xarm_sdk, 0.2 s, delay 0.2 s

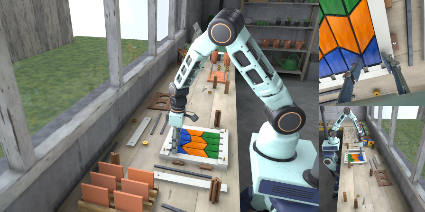R 416 -114 44, 0 0 -100, -1 100 0, 61. Base. Camera 246 835 708, 23 -87 -43, -96 -26 1
arm.set_servo_cartesian([416.4, -114.1, 44.0, 179.9, 0.1, -179.5])
arm.set_gripper_position(375)
base.move(0.0, 0.0, 0.0)

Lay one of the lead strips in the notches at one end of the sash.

arm.set_servo_cartesian([416.6, -114.1, 66.3, 179.9, 0.1, -179.5])
base.move(0.0, -0.1, 0.0)
